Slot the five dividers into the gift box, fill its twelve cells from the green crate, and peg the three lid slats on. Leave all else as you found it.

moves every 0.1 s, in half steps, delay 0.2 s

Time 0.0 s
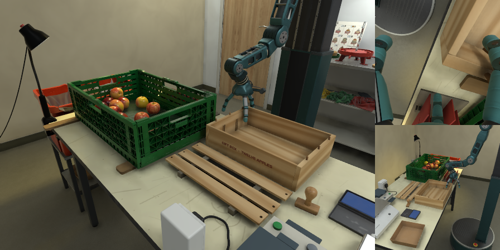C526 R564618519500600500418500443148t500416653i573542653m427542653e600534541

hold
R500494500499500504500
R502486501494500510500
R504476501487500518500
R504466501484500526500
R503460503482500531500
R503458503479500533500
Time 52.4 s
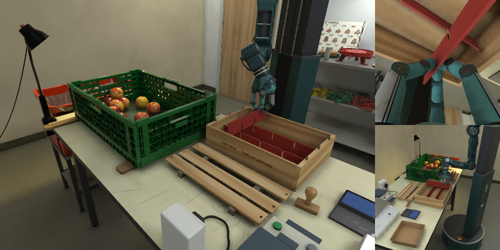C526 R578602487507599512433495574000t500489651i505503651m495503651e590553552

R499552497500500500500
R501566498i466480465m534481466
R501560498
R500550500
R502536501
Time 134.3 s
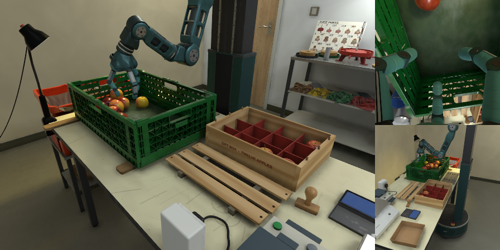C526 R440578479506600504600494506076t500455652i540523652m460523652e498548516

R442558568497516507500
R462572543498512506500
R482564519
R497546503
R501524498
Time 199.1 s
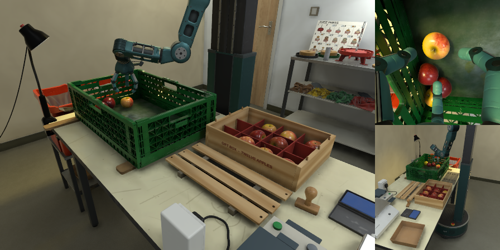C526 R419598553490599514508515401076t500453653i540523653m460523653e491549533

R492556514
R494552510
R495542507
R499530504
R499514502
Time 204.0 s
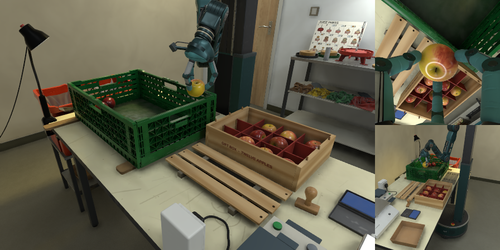C526 R507564460492599511563497577059t500463652i534520652m468519652e520551516

R606560513510440497500
R585574513508452497500
R560580510506466496500
R532568506503482497500
R510550502501494498500m521490493
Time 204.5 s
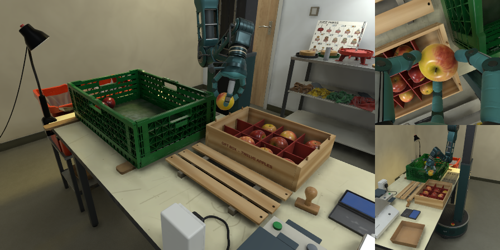C526 R537581463485598516511486598059t500463652i534520652m468519652e524552524

R502526501499498497500m521490493
Rm521490493
R500500500m521490493
Rm521490493
R500502500m521490493
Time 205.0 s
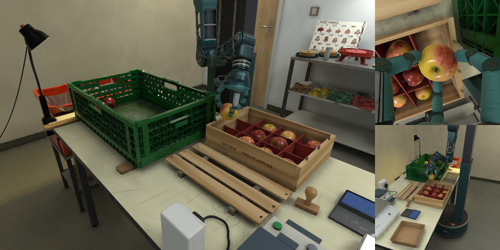C526 R540590464486598515505485599059t500463652i534520652m468519652e522553528

R498514499m521490493
R498532499m521490493
R500552500m521490493
R500566500m521490493
R500568500m521490493
R500560500m521490493
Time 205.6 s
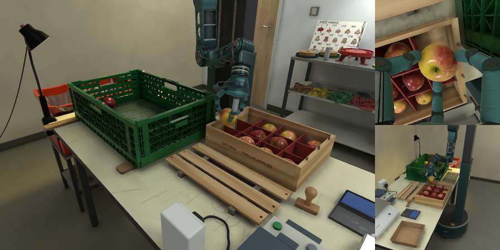C526 R540597463486598516505485599059t500463652i534520652m468519652e521553530

R499544502498502499500m521490493
R499530502t500511497i484491495m516492495
R500514500t500504499i495497499m506497499
Rt500499500i501500500m499500500
Rt500499500i501501500
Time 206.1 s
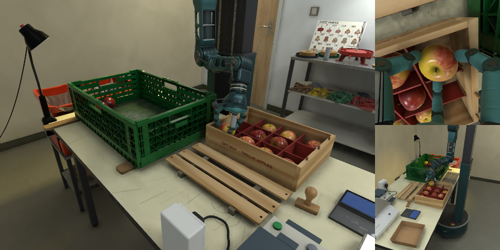C526 R540611464486598515506485599059t500463652i534520652m468519652e520553532

Rt500499500i502501500m499501500
Rt500498500i502501500m498501500
Ri503502500
Ri504502500m498501500
hold
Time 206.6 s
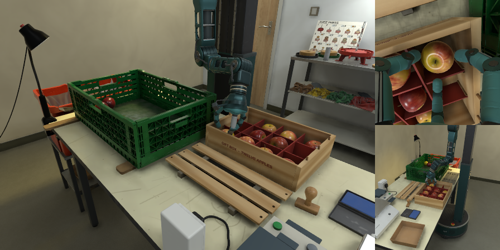C526 R540612463486598515505486599062t500460652i535520652m466519653e520553532

Ri505503501m498501500
hold
Ri505503501m497502500
Ri505503500
Ri506503500
hold
R499498502t500498500i508505501m496503501
R499484502t500497500i509505500m494504500
R497466501m494503500
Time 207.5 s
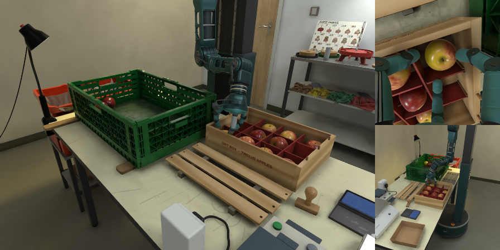C526 R540611463486598515505486599066t500459652i536521652m465520652e520553532

R493438497500504500500t500497500i508505500m498501500
R484414492500512500500i503502500
R466402478498526499500t500498500i497498500
R446398468496538499500i495497500
R427404466494548498500i495497500
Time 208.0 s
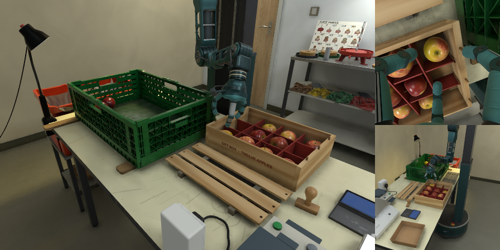C526 R538598463487598515510486599080t500455652i546526652m459523652e521553530

R412416466494554498500
R396436471494558500500
R385456477493558502500
R376472487490558503500
R373482496490558505500
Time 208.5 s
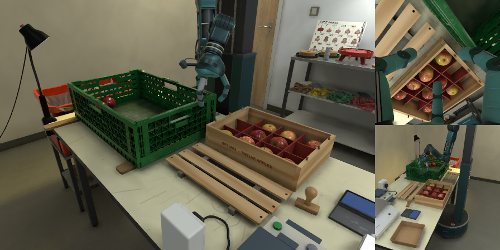C526 R514574454497599513557491582076t500454652i540523652m460523653e521551517

R373490507489558506500
R374498516489558506500
R375504525491556507500
R376512534493554508500
R379520542495552509500
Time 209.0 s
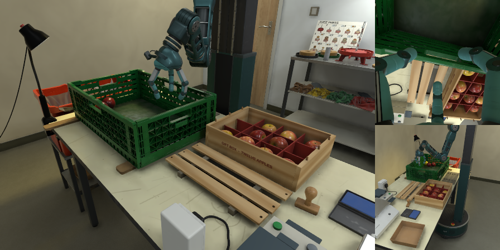C526 R483570455499600505589498546076t500454652i540523652m460523653e513550513

R385526548494552510500
R389530554496552511500
R393534562496550511500
R397534568495548513500
R401532574495546513500
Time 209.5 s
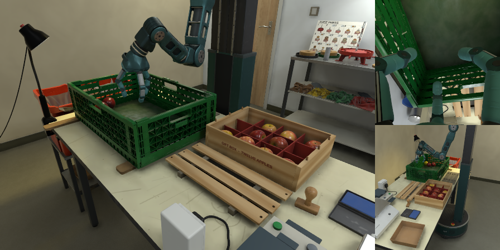C526 R448577468494600500599507492076t500454652i540523652m460523653e505549515

R406528582495546513500
R411522588495546513500
R417516594495546513500
R422510598495544513500
R428508605495544513500
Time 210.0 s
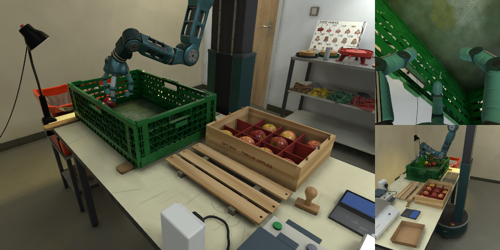C526 R425584488485599500588514454076t500454652i540523652m460523653e498549519

R433506609495546513500
R440504612495546513500
R445508610495544513500
R452534587496532511500
R460556555497520507500
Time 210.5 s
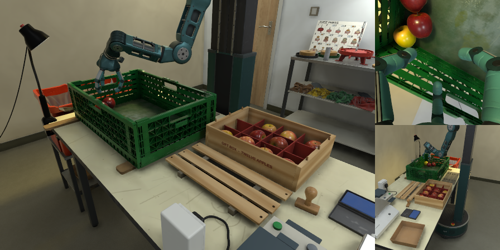C526 R404586520474596504555518419076t500454652i540523652m460523653e491548525

R472556528500510504500
R484542509501504503500
R493522502
hold
hold
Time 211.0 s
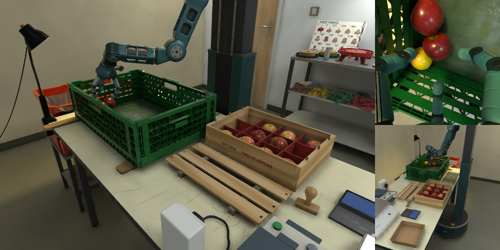C526 R396598531470595506543518411076t500454652i540523652m460523653e485546528

R499510502502496501500
R495524502502490501500
R489538506504486500500
R486550508505484498500
R485554507504488500500
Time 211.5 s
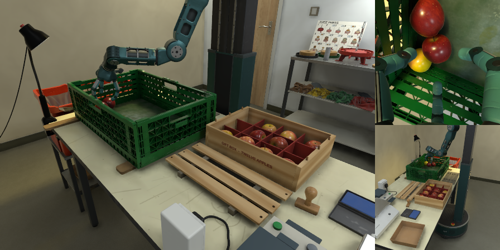C526 R395601532470595505547520414076t500454652i540523652m460523653e486546528

R485552505502494501500
R486540503
R490528503
R496514500
hold
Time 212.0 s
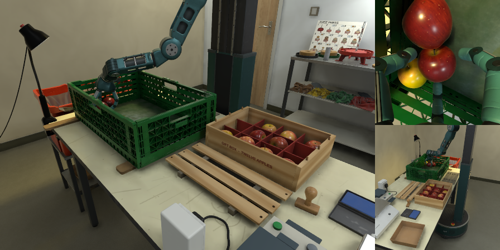C526 R391614533470595506553522418076t500454652i540523652m460523653e480544528

hold
Rt500502500i498499500m502499500
Rt500505500i496498500m504497500
Ri496498500
Rt500505500i496498500m504497500
Rt500500501i496498500m501500500
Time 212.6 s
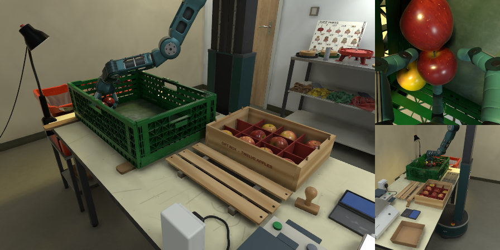C526 R391616533470595506553522418070t500457652i538522652m462522653e479543528

Rt500499500i496498500
Rt500503499m504498499
Rt500510497i490494497m512493497
Rt500516496i483490494m520489494
Rt500516496i480489493m521488493
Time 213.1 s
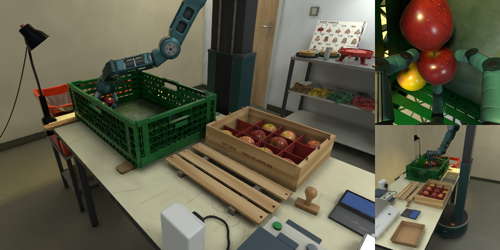C526 R391616533470595506553522418066t500458652i535520652m463522652e479543528

hold
hold
R503482499m520489494
R505462498
R511444494501498498500
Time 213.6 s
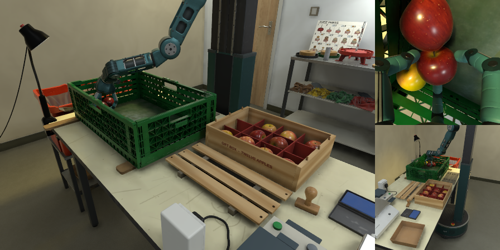C526 R391615533470595506553522418063t500460652i533519652m464521652e479543528

R519432484501494496500
R538432457505486491500
R556440432510476485500
R568446417512470481500
R575448411510468480500
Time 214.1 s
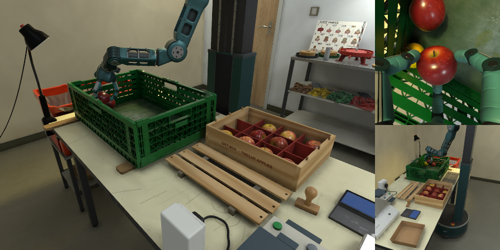C526 R398599526474596506560521423063t500460652i533519652m464521652e486546527

R578452408509466482500
R583456407508464484500
R583460407506462485500
R583462407505460487500
R584464408506460490500
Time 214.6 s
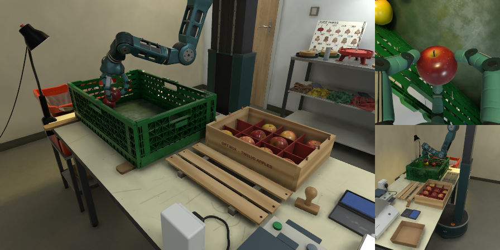C526 R419586502487599509584516449063t500460652i533519652m464521652e495549522

R588466410505460491500
R591466413505458493500
R594464416503456493500
R597462421502456494500m521490494
R601462425501454496500m521490494
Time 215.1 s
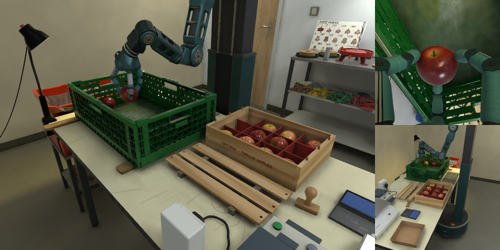C526 R441577480490599510598512482063t500460652i533519652m464521652e502549516

R607462434501452496500m521490494
R610464442501452496500m521490494
R616468450501450498500m521490494
R621474458503448499500m521490494
R627488471503446499500m521490494
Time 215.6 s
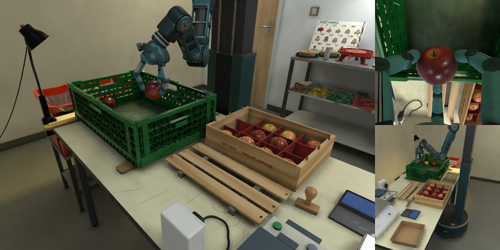C526 R469567460489599508596509526063t500460652i533519652m464521652e510549511

R628500485503444497500i481490494m521490494
R629514500505442498500m521490494
R628526513507442498500m521490494
R625532526509442499500i481490494m521490494
R621534538507440498500i481490494m521490494
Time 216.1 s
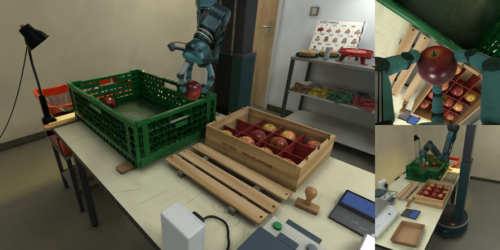C526 R507565454485599505566507575063t500460652i533519652m464521652e520551515

R614534548507440498500i481490494m521490494
R610534555509438499500i481490494m521490494
R603534561508438501500i481490494m521490494
R596536562508440501500i481490494m521490494
R577548555508450501500i481490494m521490494
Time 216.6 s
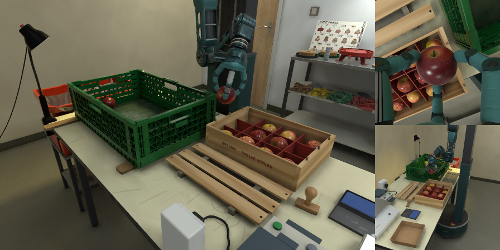C526 R538574466481598503515500599063t500460652i533519652m464521652e523553528

R556560543506462500500i481490494m521491494
R531556525505478498500i481490494m521491494
R512544509503492497500i481490494m521491494
R504526501501498498500i481490494m521491494
Ri481490494m521491494
